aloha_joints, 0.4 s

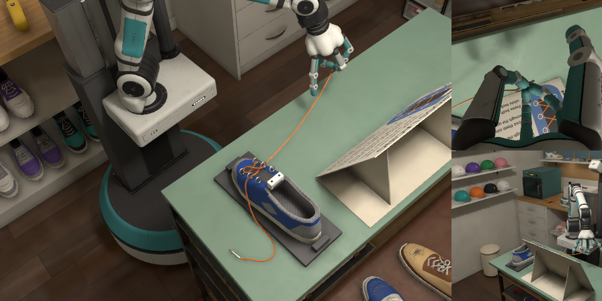R joints -42 9 95 0 55 19, 496 394 114, 28 25 -93, 87 34 35, 4, tips 0 -9 133, 93 -30 143, 7 9 134, -6 7 134, -94 -30 143. Torso joints 454. Base. Camera 1087 -420 1114, -48 33 -81, 66 75 -8
[-0.734, 0.150, 1.655, -0.001, 0.957, 0.339, 0.02, 0.000, -0.009, 0.133, 0.093, -0.030, 0.143, 0.007, 0.009, 0.134, -0.006, 0.007, 0.134, -0.094, -0.030, 0.143, 0.454, 0.000, 0.000, 0.000]

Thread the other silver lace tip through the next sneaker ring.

[-0.657, 0.290, 1.589, 0.001, 1.139, 0.455, 0.00, 0.000, -0.005, 0.130, 0.094, -0.030, 0.142, 0.004, 0.005, 0.131, -0.003, 0.004, 0.130, -0.094, -0.030, 0.143, 0.454, 0.000, 0.000, 0.000]
